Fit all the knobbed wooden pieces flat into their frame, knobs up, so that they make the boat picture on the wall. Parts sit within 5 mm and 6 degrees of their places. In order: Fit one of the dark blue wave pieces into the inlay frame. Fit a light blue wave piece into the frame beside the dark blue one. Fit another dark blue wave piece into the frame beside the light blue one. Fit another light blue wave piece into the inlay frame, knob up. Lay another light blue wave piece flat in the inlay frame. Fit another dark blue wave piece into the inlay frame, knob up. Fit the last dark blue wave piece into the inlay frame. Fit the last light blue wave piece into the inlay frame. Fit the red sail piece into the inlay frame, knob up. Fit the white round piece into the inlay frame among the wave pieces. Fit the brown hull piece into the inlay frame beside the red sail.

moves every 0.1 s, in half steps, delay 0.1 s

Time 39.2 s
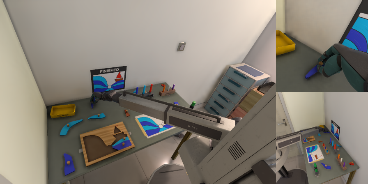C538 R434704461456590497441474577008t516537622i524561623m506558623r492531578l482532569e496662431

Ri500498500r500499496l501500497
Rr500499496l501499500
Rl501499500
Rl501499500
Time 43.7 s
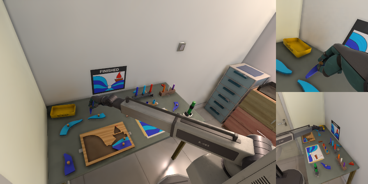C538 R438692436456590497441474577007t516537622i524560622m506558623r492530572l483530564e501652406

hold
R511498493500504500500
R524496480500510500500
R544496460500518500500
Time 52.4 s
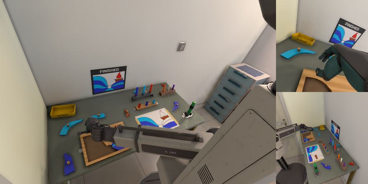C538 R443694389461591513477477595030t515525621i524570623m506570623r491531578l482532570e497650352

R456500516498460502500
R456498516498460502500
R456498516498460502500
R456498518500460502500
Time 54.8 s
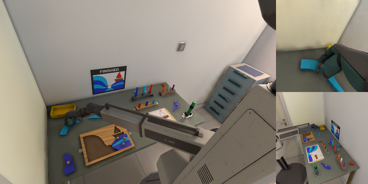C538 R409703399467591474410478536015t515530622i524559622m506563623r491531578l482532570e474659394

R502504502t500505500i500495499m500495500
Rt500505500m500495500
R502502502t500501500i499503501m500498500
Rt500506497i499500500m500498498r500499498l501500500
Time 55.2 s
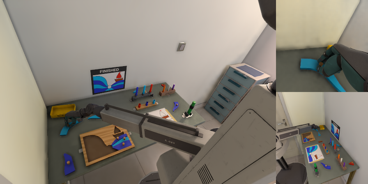C538 R408704399467591474410478536007t515535623i525556621m506558623r491531578l482532570e474660394

Rt500507497i499498500m500497498r501499496l501499497
Ri499495499m500496498l501499496
Rt500504499i499496499r500499496l501499496
Rr500499496l501500497
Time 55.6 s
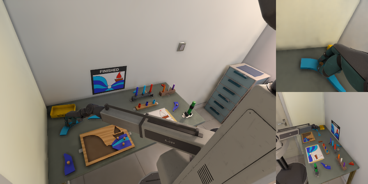C538 R408704399467591474410478536006t516536622i524557622m507557623r492531575l483531566e474660394

Rr500499496
R502498502i500498499r500499496
R502488502
R502476502
R502462502
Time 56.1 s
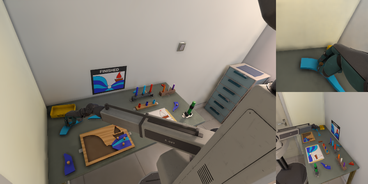C538 R408703399467591474410478536006t516536622i524556621m507557623r492529572l483531563e474660394

R502454502
R502466502
hold
hold
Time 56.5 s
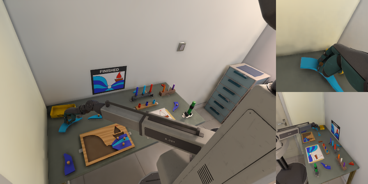C538 R409696399467591474410478536006t516536622i524556621m507557623r492529571l483531563e474653394

hold
R500488502
R504478500500504500500
R514478495502510500500
R527484490502518500500
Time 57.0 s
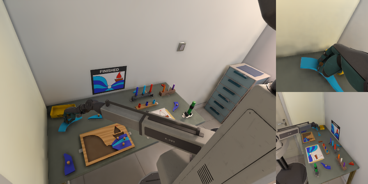C538 R409694399467591474410478537006t516536622i524556621m507557623r492529571l483531563e474651394

R540492483500528498500
R550498478500536496500
R554500475500540496500
R556500477500542496500t499506498r500500498
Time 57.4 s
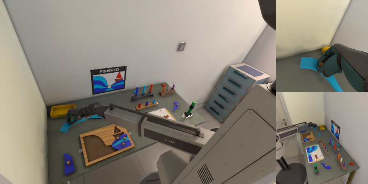C538 R416692395464591481418478553006t516536622i524556621m507557623r492529571l483531563e482649383

R554498477500542498500t499507498r500500497l501500500
R554498477500540498500l501500499
R554498477500540496500t500507498r500500497
R554500477500540496500m499496499r500500497
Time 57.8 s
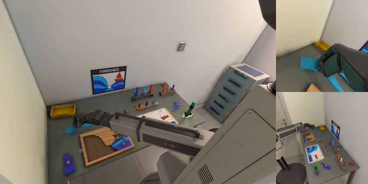C538 R427692390461592492437480575005t515536622i524556621m507557623r492529571l483531562e491648368

R552500476500542496500
R554498479500542496500
R554498479498542496500
R554498477498540498500
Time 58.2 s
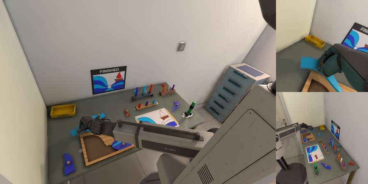C538 R438692385462593503461481590005t515537622i524556621m506557624r492529569l483531561e496647355

R552500476498540498500
R554500477498540496500
R552500476498542496500
R550500478498540496500
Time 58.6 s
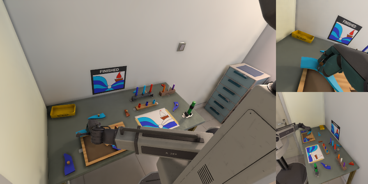C538 R450692380465593512488483598005t515537622i524556621m506557624r492529569l483531561e499646344

R542506484498532496500t500505498m500495498r500500497
R529514488498522498500
R516528495498512498500
R506538499r499500498
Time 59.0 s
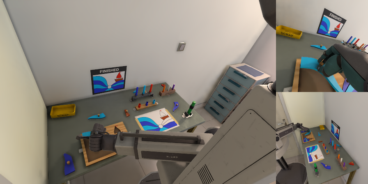C538 R458693377470594519511484598005t515536622i524556621m506557623r492529569l483531561e499646338

R502532500t500504499m500496498r499500499
R502522502r499500500l500500502
R502510502i500499500
Rt500505498
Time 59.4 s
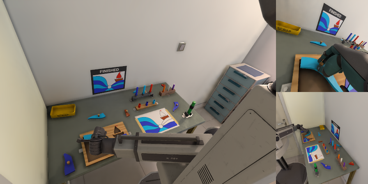C538 R459700376471594519512484598005t515536622i524556621m506557623r492529569l483531561e498652337

hold
hold
R502502502
R502504502
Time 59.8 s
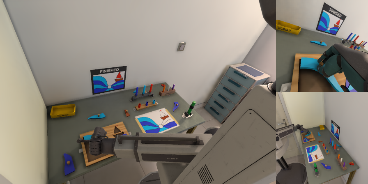C538 R459700376471594519512484598005t515536622i524556621m506557623r491529570l483531562e498652337

R502508502
R502510502
R502510502
R500508502
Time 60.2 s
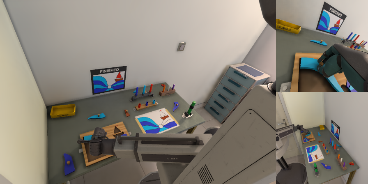C538 R459702376471594519512484598005t515536622i524556621m506557623r491529570l483531562e498653337

R498504504500498500500
R495500506500494500500
R495498508498492500500
R493500507498492500500
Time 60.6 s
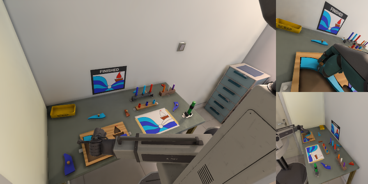C538 R458703377471594518510484598005t515536622i524556621m506557623r491529570l483531562e498655338

R493500507500492500500
R493500507500492500500
hold
Rt501505499i499499500m500495498
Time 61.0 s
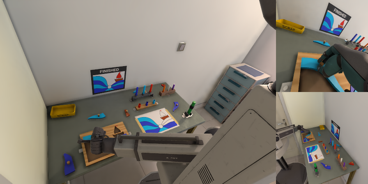C538 R457703378471594516505484599005t514536622i524555621m506557623r491529570l483531562e498654340

R498500502t502506499i499499500
Rr500500498l501500500
Rt501505499m500496499
Rt500501499m500499499r500500499
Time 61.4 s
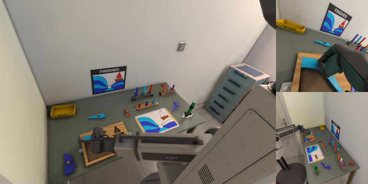C538 R457703378471594516504485599005t515536622i523555621m506558623r492529569l483531562e498654340

R500498502t499499500i500501500m500500499r500500501l500500501
R500496502m500501500
Rt500499500i500502501
Rt500498500m500501500r500500499
R502496502t500496500i500504501m500503500r500500499
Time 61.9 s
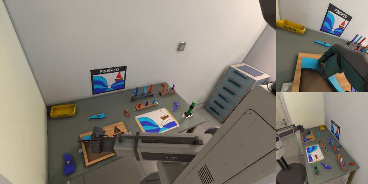C538 R456703378470594516504485599008t514534622i523556621m506559624r492529571l482531562e498654340

R502492502t500494499i501508501m500507499r500501502l500500502
R502488502t501492500i500510501m500509500r500501503
R502480502t501493500i500510501m500508500l500501502
R502470504t501496500r500501503l500501502
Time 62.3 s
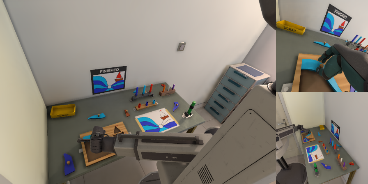C538 R456701378470594516504485599023t515528622i523565623m506567623r492530573l482531564e498653340

R505460508500502500500r500501504l500501506
R510454519500504500500r500501504
R520456542502508500500l500501505
R530456567504512498500
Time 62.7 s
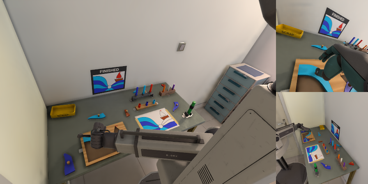C538 R458693381471594517506484599029t515525622i523569623m506570623r492531577l482532569e499647341

R539454584504514498500
R544452590502516498500
R546454592502516498500
R546454596504516498500
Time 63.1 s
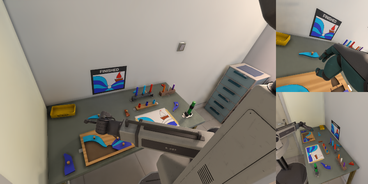C538 R466683398474594521516483597030t515525622i523569623m506570623r492531578l482532570e502639352

R546456596506518497500
R546458596504518496500
R546460594504518496500
R546464594504518498500
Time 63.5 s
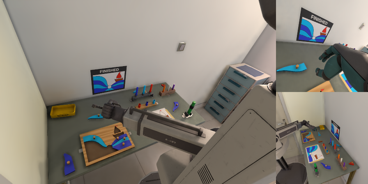C538 R476674418479594526527480594030t515525622i523569623m506570623r492531578l482532570e505632367

R546468596504518498500
R546472596504518496500
R544476594504516496500
R544480594504516496500
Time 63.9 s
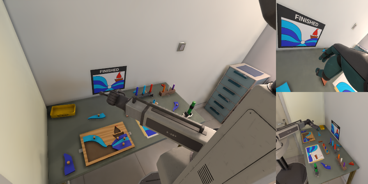C538 R485667438485594531538477589030t515525622i523570623m506570623r492531578l482532570e508627383

R546484596502518496500
R546490596502518496500
R544494594504516496500
R544496596504516496500
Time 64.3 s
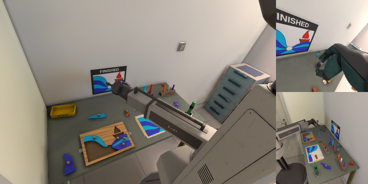C538 R495664459491594534549475584030t515525622i523570623m506570623r492531578l482532570e510625400

R544500594502518496500
R546502594502518496500
R546500596502516496500
R546500596502516496500
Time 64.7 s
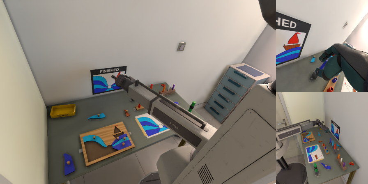C538 R505664479498593536558472577030t515525622i523570623m506570623r492531578l482532570e511625418

R544500594502518496500
R544502594502518496500
R546508596502516496500
R546516594503516494500
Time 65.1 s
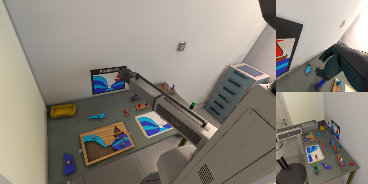C538 R514664499505593537566470569030t515525622i523570623m506570623r492531578l482532570e513626438

R542532592503516494500
R539548586500514496500
R530562565500512498500
R521572540502508498500
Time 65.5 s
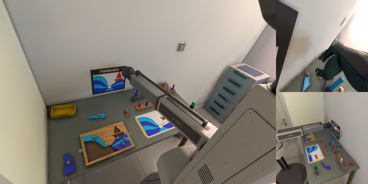C538 R523672518512593536572467561030t515525622i523570623m506570623r492531578l482532570e514633458

R512576519
R505576506
R502570500
R500558500
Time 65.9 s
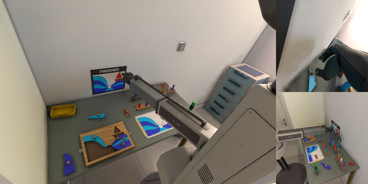C538 R525688521514592537573466559030t515525622i523570623m506570623r492531578l482532570e515647463

R500540500
R502524500
R502512500
hold
